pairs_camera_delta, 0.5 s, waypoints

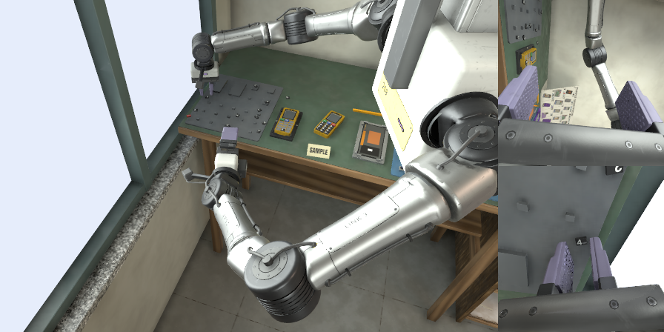R -155 -277 1445, -1 67 74, -100 7 -7, 23. L -48 -52 1047, 9 -74 67, 1 -67 -74, 94. Base. Camera 1787, 1 -67 -74

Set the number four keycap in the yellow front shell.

R: position x=+0 y=+12 z=+14 rotation rx=+0.0 ry=-0.3 rz=-0.4 | L: position x=+0 y=+0 z=+0 | base forward=+0 left=+0 turn_left=+0.0
